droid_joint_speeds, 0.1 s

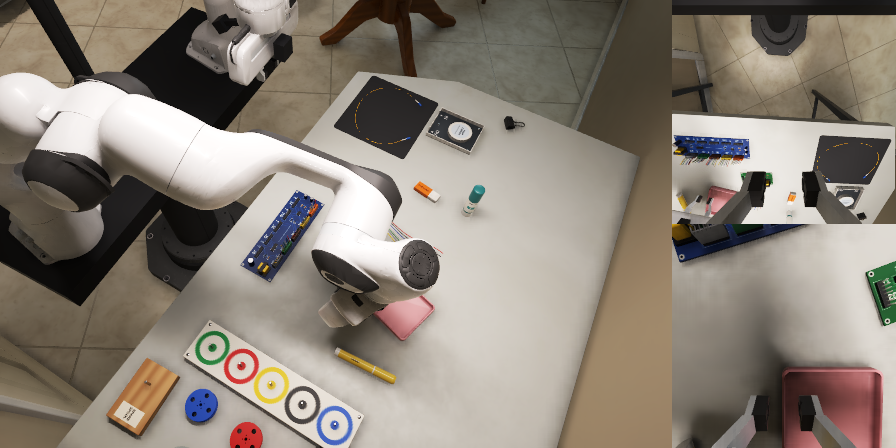R joints 7 50 1 65 8 83 26, 749 -235 42, -32 12 -94, 34 94 0, 24. L joints 35 -13 7 131 2 63 41, 409 39 228, 0 0 -100, 0 100 0, 30. Camera 826 -552 859, -19 45 -87, 90 44 4

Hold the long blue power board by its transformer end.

[0.00, 0.06, 0.00, -0.02, 0.00, -0.04, 0.00, 0.70, 0.00, 0.01, 0.00, 0.00, 0.00, 0.00, 0.00, 0.63]
